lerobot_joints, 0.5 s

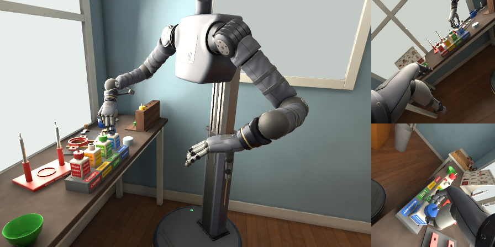R joints 10 53 -35 111 -114 52 149, 410 -209 934, 0 -1 -100, 48 88 -1, 34, tips 15 22 124, 24 71 125, 6 72 125, -10 42 56, -22 42 51. L joints -36 33 46 109 96 -81 -72, 290 431 1015, 18 -19 -96, -65 72 -26, 96, tips 15 12 123, 21 -106 124, 4 -106 125, -13 -107 122, -28 -104 102. Torso joints 872. Base. Camera 667 908 1362, -49 -81 -33, -86 51 4
{"right_j1.pos": 9.7, "right_j2.pos": 53.1, "right_j3.pos": -35.3, "right_j4.pos": 110.5, "right_j5.pos": -114.2, "right_j6.pos": 51.9, "right_j7.pos": 148.9, "right_grip.pos": 36, "right_thumb_x.pos": 15.3, "right_thumb_y.pos": 22.4, "right_thumb_z.pos": 124.2, "right_index_x.pos": 24.0, "right_index_y.pos": 70.8, "right_index_z.pos": 125.2, "right_middle_x.pos": 6.0, "right_middle_y.pos": 72.3, "right_middle_z.pos": 125.2, "right_ring_x.pos": -10.1, "right_ring_y.pos": 42.2, "right_ring_z.pos": 56.2, "right_little_x.pos": -21.8, "right_little_y.pos": 41.6, "right_little_z.pos": 50.7, "left_j1.pos": -35.6, "left_j2.pos": 32.5, "left_j3.pos": 46.4, "left_j4.pos": 109.0, "left_j5.pos": 96.4, "left_j6.pos": -81.0, "left_j7.pos": -72.3, "left_grip.pos": 100, "left_thumb_x.pos": 15.0, "left_thumb_y.pos": 12.0, "left_thumb_z.pos": 123.1, "left_index_x.pos": 21.1, "left_index_y.pos": -105.7, "left_index_z.pos": 124.2, "left_middle_x.pos": 4.0, "left_middle_y.pos": -106.2, "left_middle_z.pos": 125.3, "left_ring_x.pos": -12.5, "left_ring_y.pos": -106.9, "left_ring_z.pos": 121.5, "left_little_x.pos": -28.1, "left_little_y.pos": -104.4, "left_little_z.pos": 102.2, "t1.pos": 872.4, "forward.pos": 0.0, "left.pos": 0.0, "turn_left.pos": 0.0}

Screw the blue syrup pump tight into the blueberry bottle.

{"right_j1.pos": 31.3, "right_j2.pos": 44.7, "right_j3.pos": -48.4, "right_j4.pos": 91.1, "right_j5.pos": -90.8, "right_j6.pos": 83.8, "right_j7.pos": 89.1, "right_grip.pos": 48, "right_thumb_x.pos": 14.7, "right_thumb_y.pos": 15.6, "right_thumb_z.pos": 124.2, "right_index_x.pos": 24.0, "right_index_y.pos": 77.1, "right_index_z.pos": 125.2, "right_middle_x.pos": 6.0, "right_middle_y.pos": 77.3, "right_middle_z.pos": 125.2, "right_ring_x.pos": -10.0, "right_ring_y.pos": 40.0, "right_ring_z.pos": 62.7, "right_little_x.pos": -21.4, "right_little_y.pos": 39.5, "right_little_z.pos": 57.0, "left_j1.pos": -35.6, "left_j2.pos": 32.5, "left_j3.pos": 46.4, "left_j4.pos": 109.0, "left_j5.pos": 96.4, "left_j6.pos": -81.0, "left_j7.pos": -72.3, "left_grip.pos": 100, "left_thumb_x.pos": 15.0, "left_thumb_y.pos": 12.0, "left_thumb_z.pos": 123.1, "left_index_x.pos": 21.1, "left_index_y.pos": -105.7, "left_index_z.pos": 124.2, "left_middle_x.pos": 4.0, "left_middle_y.pos": -106.2, "left_middle_z.pos": 125.3, "left_ring_x.pos": -12.6, "left_ring_y.pos": -106.9, "left_ring_z.pos": 121.5, "left_little_x.pos": -28.2, "left_little_y.pos": -104.4, "left_little_z.pos": 102.2, "t1.pos": 872.4, "forward.pos": 0.0, "left.pos": 0.0, "turn_left.pos": 0.0}
